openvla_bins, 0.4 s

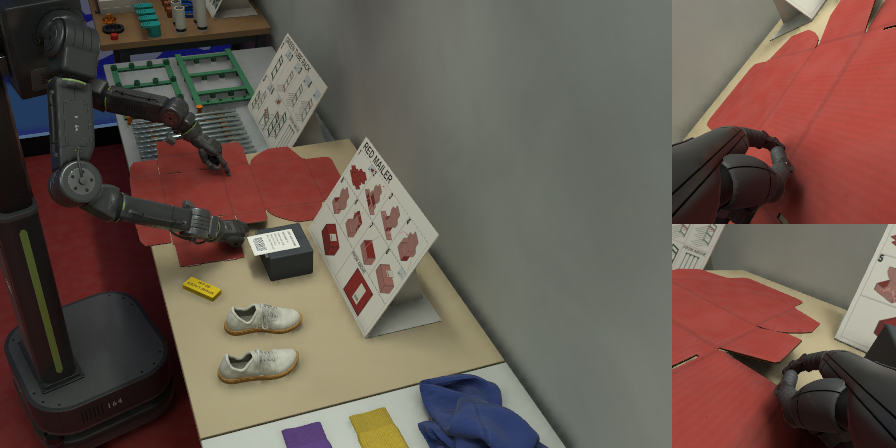R -278 42 1986, -16 47 87, 90 -29 32, 0, tips 28 66 79, 24 93 102, 5 34 54, -8 32 49, -19 31 46. L -365 -157 2235, -2 80 60, -99 -10 10, 0, tips 28 -66 80, 23 -93 102, 4 -34 54, -8 -32 50, -18 -31 46. Base. Camera 1241, 4 -80 -60

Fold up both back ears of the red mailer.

124 123 133 128 129 128 0 128 128 128 128 128 128 128 128 128 128 128 128 128 128 128 128 128 128 128 129 129 0 128 128 128 128 128 128 128 128 128 128 128 128 128 128 128 128 128 128
